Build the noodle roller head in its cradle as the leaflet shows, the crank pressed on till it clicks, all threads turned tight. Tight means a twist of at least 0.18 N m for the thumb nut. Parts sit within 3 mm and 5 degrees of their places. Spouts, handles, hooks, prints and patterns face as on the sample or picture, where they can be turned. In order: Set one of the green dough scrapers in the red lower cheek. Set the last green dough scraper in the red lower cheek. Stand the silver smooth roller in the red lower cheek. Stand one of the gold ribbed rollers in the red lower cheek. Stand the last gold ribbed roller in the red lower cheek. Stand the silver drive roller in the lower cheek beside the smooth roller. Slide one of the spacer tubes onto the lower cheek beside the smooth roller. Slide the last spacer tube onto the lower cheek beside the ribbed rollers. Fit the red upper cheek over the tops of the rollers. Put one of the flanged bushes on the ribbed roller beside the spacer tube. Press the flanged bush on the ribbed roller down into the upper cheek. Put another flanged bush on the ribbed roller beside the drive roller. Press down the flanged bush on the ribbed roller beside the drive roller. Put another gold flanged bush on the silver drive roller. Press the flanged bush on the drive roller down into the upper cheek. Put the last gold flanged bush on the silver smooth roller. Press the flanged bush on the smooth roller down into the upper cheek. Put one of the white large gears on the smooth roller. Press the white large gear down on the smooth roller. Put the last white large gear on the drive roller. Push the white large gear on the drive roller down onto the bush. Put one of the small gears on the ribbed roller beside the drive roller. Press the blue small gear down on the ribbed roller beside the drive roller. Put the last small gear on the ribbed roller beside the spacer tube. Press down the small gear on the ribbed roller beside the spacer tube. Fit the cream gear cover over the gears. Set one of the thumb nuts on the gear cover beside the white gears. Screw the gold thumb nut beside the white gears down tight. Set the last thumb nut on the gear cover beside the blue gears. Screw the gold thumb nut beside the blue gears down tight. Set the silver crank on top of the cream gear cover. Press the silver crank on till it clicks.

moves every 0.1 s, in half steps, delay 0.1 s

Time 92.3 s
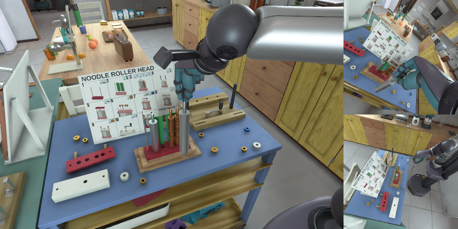C537 R504570362496599511466488593000t515540624i524555625m505554625r490543555l478541551e600517297

R447568602
R454566602
R459560594
R467550581
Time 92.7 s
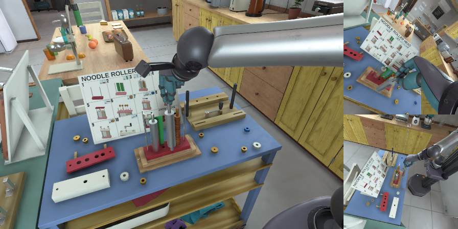C537 R493582378496599511465489593000t515540624i524555625m505554625r490543555l478541551e588518312

R475538564
R483526547
R489516531
R495508518
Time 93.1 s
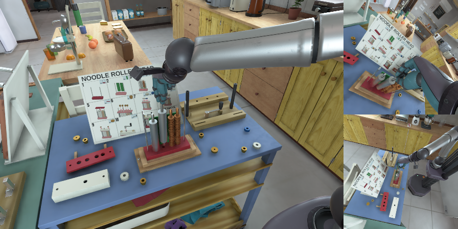C537 R488590390496599511465489593000t515540624i524555625m505554625r490543555l478541551e580520322

hold
hold
hold
hold
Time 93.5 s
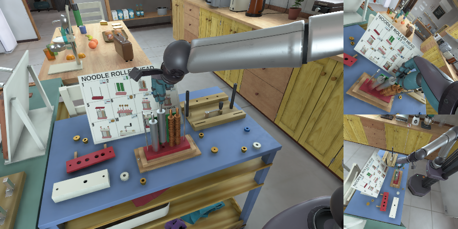C537 R487592392496599511466488593000t515540624i524555625m505554625r490543555l478541551e578521323

hold
hold
hold
R502498499
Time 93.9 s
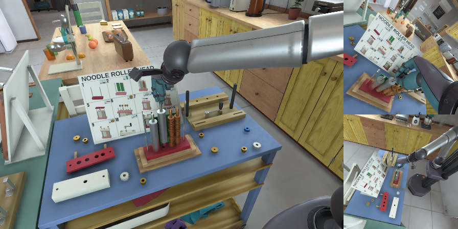C537 R487592392496599511465488593000t515540624i524555625m505554625r490543555l478541551e578521323

hold
R502500499
R501500497
hold
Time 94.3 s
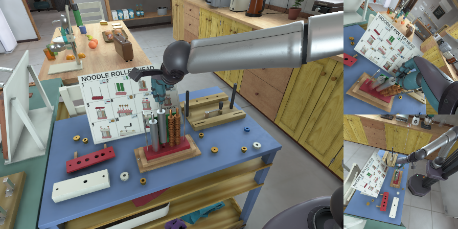C537 R487592392496599511466488593000t515540624i524555625m505554625r490543555l478541551e578521324

R501500497
R502500499
R503500498
hold
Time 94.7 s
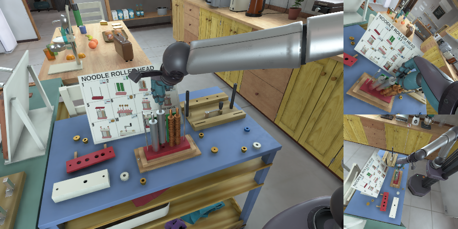C537 R486592392496599511465488593000t515540624i524555625m505554625r490543555l478541551e578521324

R503498498
hold
hold
hold
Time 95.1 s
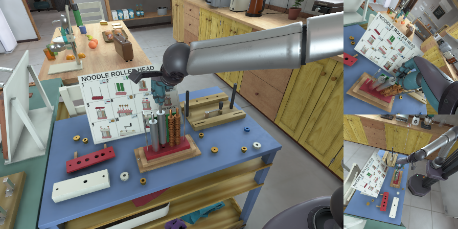C537 R486593392496599511465488593000t515540624i524555625m505554625r490543555l478541551e578521324

hold
hold
hold
R501498497
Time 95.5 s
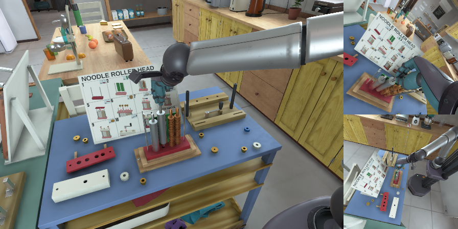C537 R486593392496599511465488593000t515540624i524555625m505554625r490543555l478541551e578521324

R501502497
R501504497
R503508498
R503508498
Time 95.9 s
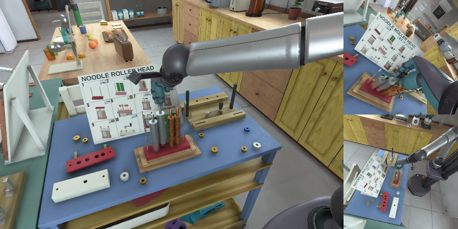C537 R486594392496599511465488593000t515540624i524555625m505554625r490543555l478541551e578521324

R503508498
R502508499
R503508498
R503510498
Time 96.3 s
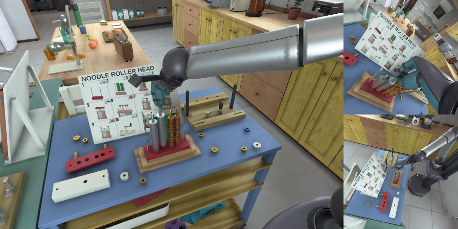C537 R486596392496599511465488593000t515540624i524555625m505554625r490543555l478541551e577522324

R505508497
R505508497
R505508497
R505510497
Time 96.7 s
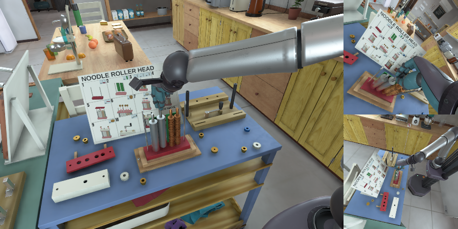C537 R486598392496599511465488593000t515540624i524555625m505554625r490543555l478541551e577522324

R503510498
R503510498
R503506498
hold
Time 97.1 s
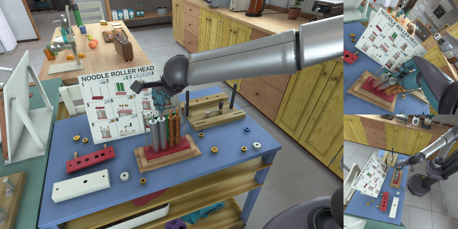C537 R486600391496599511466488593000t515540624i524555625m505554625r490543555l478541551e576522325

hold
hold
R502496499t501503498i499499499m501500499r500499502l500499501
R502480499t500493500i500507500m501508500r500498506l500499503
R502460499t500486501i501512500m501513500r500499506l501497506
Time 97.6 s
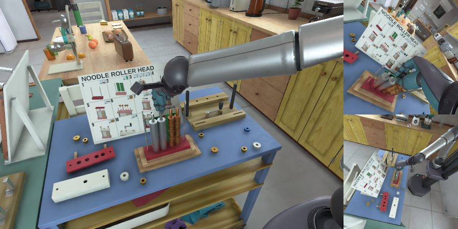C537 R486601391496599511465488593001t515540623i524556625m506555625r490542557l478541551e576522325

R503430498t500485501i501511500m500513500r500498508l501499507
R504408499i499507500r500499505
R508386502t500496500m500502500r500499503
R515374509500498500500r500500501l500500501
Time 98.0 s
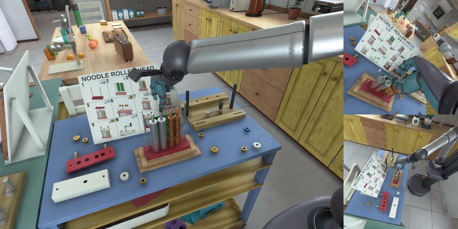C537 R486589392496599511466488593029t515525624i524568625m506569625r490540565l479539559e578521323

R536386526500494500500
R562412548498490501500
R585458568498488501500t500501500
R597500580500488500500
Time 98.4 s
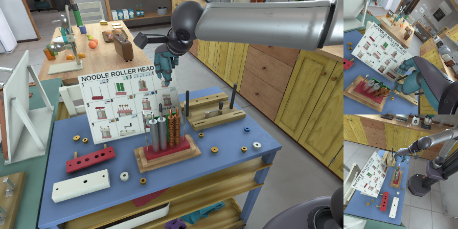C537 R493572397496599511462488592029t515524624i524569625m506568625r490540566l478539559e583520320

R602532584500486500500
R604546585500486500500
R605550584500486500500
R605550584500486500500
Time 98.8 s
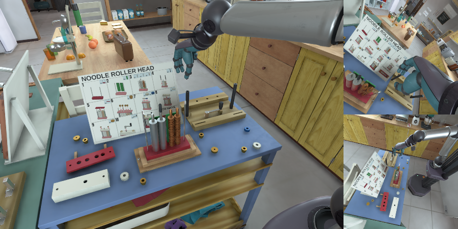C537 R509577411495599510455489589028t515525624i524569625m506568625r490540566l478539559e588519320

R605550584500486500500
R605550584500486500500
R605550584501486502500
R604552582501486502500
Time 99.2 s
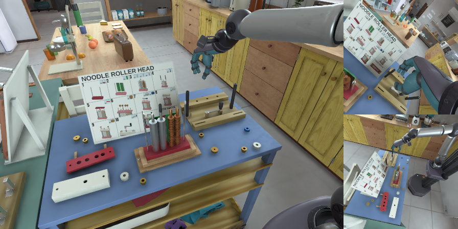C537 R525585425494599509448490585028t515525624i524569625m506568625r490540566l478539559e592520325

R604552585503488501500
R604550585502488499500
R602550584500486500500
R604550582500486500500
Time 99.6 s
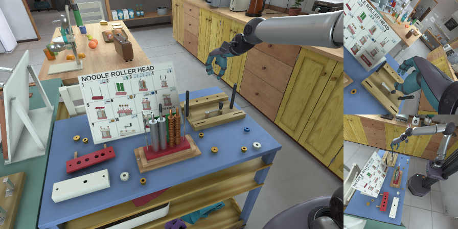C537 R542594440494599509442489581028t515525624i524569625m506568625r490540566l478539559e599524336

R602552584500486500500
R602552584500486500500
R599554581500486500500
R594554575500488500500
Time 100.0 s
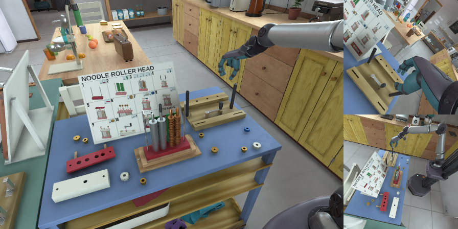C537 R559603455493599508435490576028t515525624i524569625m506568625r490540566l478539559e609532349

R579556563502490499500
R561554549502492499500
R539548530
R520540516
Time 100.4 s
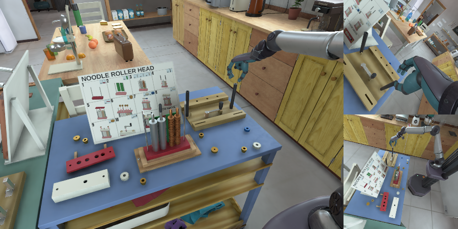C537 R571612465493599507431490572028t515525624i524569625m506568625r490540566l478539559e617542360

R508524505
hold
hold
R501500497
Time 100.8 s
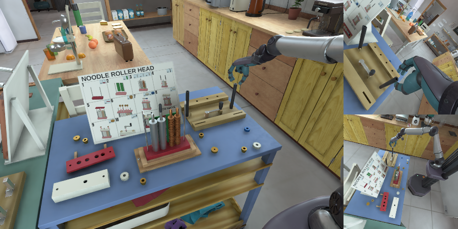C537 R573616467493599508431490571028t515525624i524569625m506568625r490540566l478539559e619545362

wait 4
R498498497
hold
hold
hold
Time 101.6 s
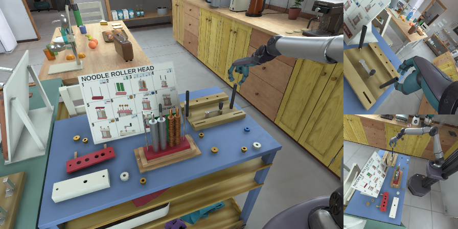C537 R573617467493599508431490571028t515525624i524569625m506568625r490540566l478539559e619545362

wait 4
R501512497t500505500i500496500m500496500
R501524497
R501534497i500496500m500496500
R502530499t500504500i500496500m500496500
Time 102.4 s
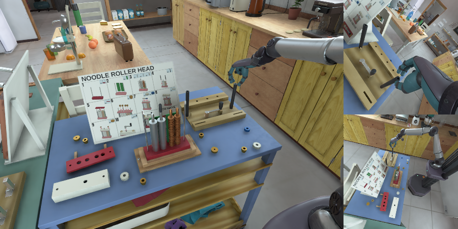C537 R573619466493599508431490571021t515529624i524565625m506565625r490540566l478539559e619546363

R501520497i500496500m500496500
Rt500504500i500496500m500496500
Rt500504500i500496500m500496500
Rt500504500i500496500m500496500
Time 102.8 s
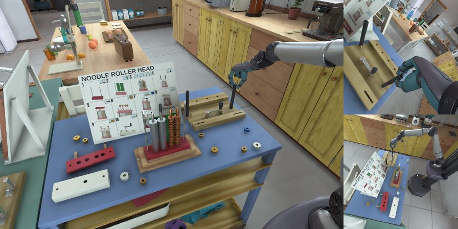C537 R573622467493599508431490571012t515533624i524561625m506560625r490540566l478539559e620547364

Rt500499500m500501500
Rt500506498m500499499
Rt501512496i499496498m500496498r500500497l501500498
hold
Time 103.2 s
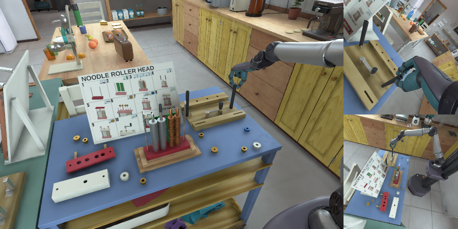C537 R573622466493599508431490571010t515534624i524559626m506559625r490540566l479539559e620547364

Ri499495498m499495498r500500497l501500497
Rr500500497
Rl501499498
hold
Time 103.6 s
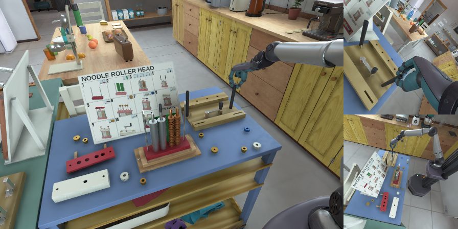C537 R573623466493599508431490571008t516536624i524558625m506559625r490540562l479539556e620547364

Rl501499499
hold
hold
Ri499496499
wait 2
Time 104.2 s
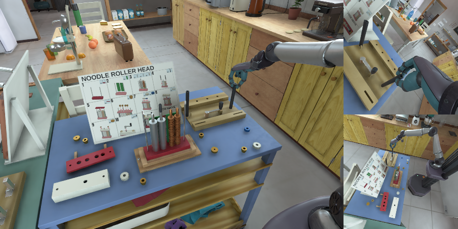C537 R573623466493599508431490571008t516536624i524559625m506559625r490540561l480538555e620547364

hold
hold
R499480498
R499460498
R499432498
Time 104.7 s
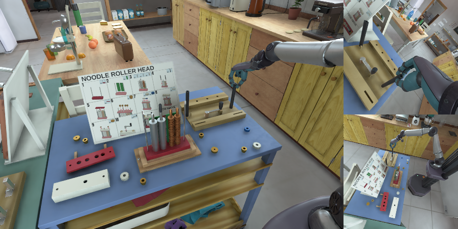C537 R573621467493599508431490571008t516536624i524559625m506559625r490540561l480538555e620547364

R497412495501498502500
R490390488
R477378479
R455378465500496500500
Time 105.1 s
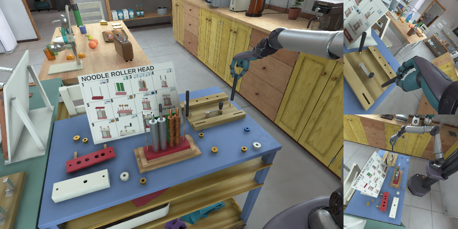C537 R572607466492599508430489571008t516536624i524559625m506559625r490540561l480538555e618543361

R436390449500494500500
R416410433500492500500
R405430424500492500500
R396442418499490498500
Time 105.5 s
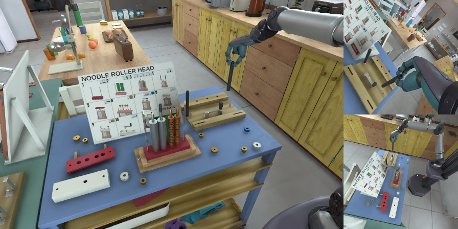C537 R561589457492599508428489568008t516536624i524559625m506559625r490540561l480538555e613535353

R392450415499490498500
R392452415500490500500
R394452414498490501500
R395452416498490501500
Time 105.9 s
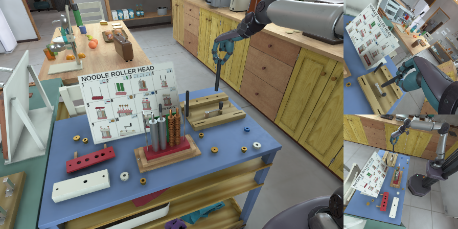C537 R543581444492599507424489564008t516536624i524559625m506559625r490540561l480538555e606528344

R395452416500490500500
R393452417500490500500
R394452414500490500500e471486471
R395452416500490500500
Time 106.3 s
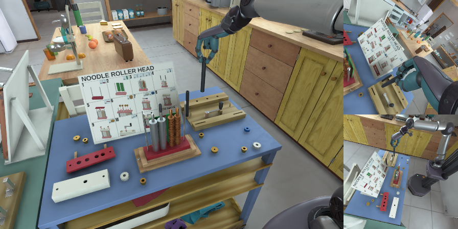C537 R525573430492599507421490560008t516536624i524559625m506559625r490540561l480538555e600524337

R395450416500490500500
R396450418500492500500
R395450416500492500500
R395452416500490500500
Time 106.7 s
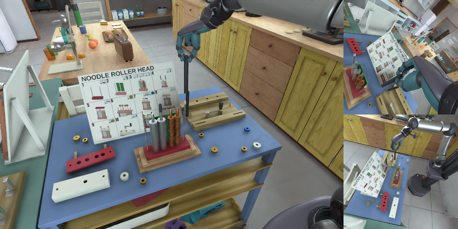C537 R508565416492599506418490556008t516536624i524559625m506559625r490540561l480538555e595523333

R395452416499490503500
R395452416499490503500
R395454416500490500500
R396462418500490500500
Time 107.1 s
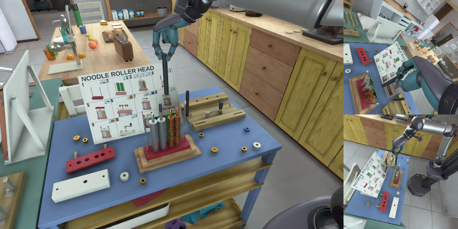C537 R490557402491599505415490551008t516536624i524559625m506559625r490540561l480538555e589522332

R401478421500492500500
R421506434501494502500
R445532452500496500500
R470542472
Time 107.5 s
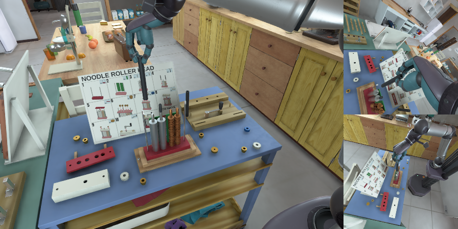C537 R474555389491599505412490547008t516536624i524559625m506559625r490540561l480538555e580524333

R487540487
R498526494
hold
R503502498
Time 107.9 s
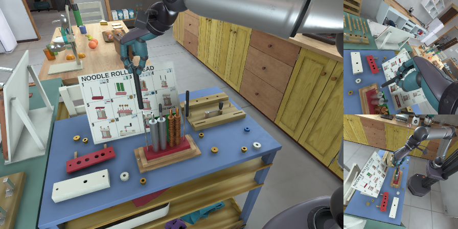C537 R471562387492600505412490547008t516536624i524559625m506559625r490540561l480538555e579524333

hold
hold
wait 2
R504496499
hold
